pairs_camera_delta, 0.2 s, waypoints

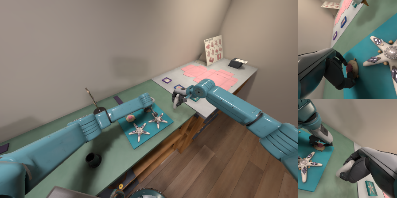R 172 22 632, -9 70 70, -34 -69 64, 21, tips 15 27 124, 21 63 125, 4 63 125. L -11 66 728, -27 58 77, -46 62 -63, 14, tips 17 -26 107, 18 -66 108, 6 -44 65. Base. Head 10 44. Camera 570, 0 -72 -70

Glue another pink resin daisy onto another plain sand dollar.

R: position x=+0 y=+0 z=+0 grip=-15 thumb thumb_x=+1 thumb_y=+8 thumb_z=-1 index index_x=+0 index_y=-6 index_z=-1 middle middle_x=+0 middle_y=-2 middle_z=-1 | L: position x=+0 y=+0 z=+0 grip=+4 thumb thumb_x=+0 thumb_y=+4 thumb_z=+1 index index_x=-1 index_y=-3 index_z=+0 middle middle_x=+0 middle_y=+0 middle_z=+0
